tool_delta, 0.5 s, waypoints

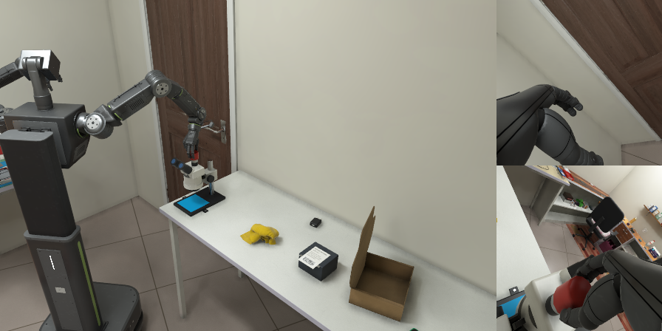R -271 869 1744, -1 100 0, -28 -1 -96, 36, tips 13 14 105, 21 63 105, 5 63 105, -8 36 47, -18 35 43. L -1018 604 2047, 11 94 32, -28 34 -90, 64, tips 12 -1 105, 20 -78 105, 5 -78 106, -8 -33 55, -18 -33 49. Base. Camera 1156, 0 47 88, 100 0 0

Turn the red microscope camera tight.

R502499498501500530485t502524494i498489498m500489497r500500500l501499501 L500501500500500500501t500500500i500500500m500500500l500500500 B500500500
